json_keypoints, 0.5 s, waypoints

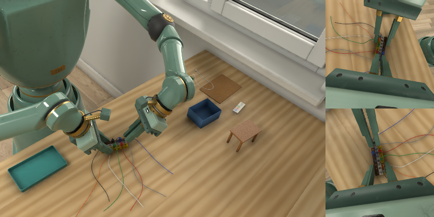R 537 -99 16, 25 48 -84, 88 -47 0, 29. L 569 -39 34, -30 -56 -77, -88 47 0, 6. Camera 938 -432 712, -40 58 -71, 75 65 12
{"right": {"points": [507.2, -157.5, 116.2, 515.4, -88.0, 15.7, 559.0, -111.0, 15.4]}, "left": {"points": [604.8, 28.6, 126.9, 557.3, -32.7, 34.4, 580.6, -45.1, 34.4]}}

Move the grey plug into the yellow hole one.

{"right": {"points": [509.0, -156.4, 106.7, 528.9, -94.7, 5.3, 546.6, -104.0, 5.0]}, "left": {"points": [609.8, 14.8, 133.3, 564.0, -48.0, 41.3, 581.7, -57.4, 41.1]}}
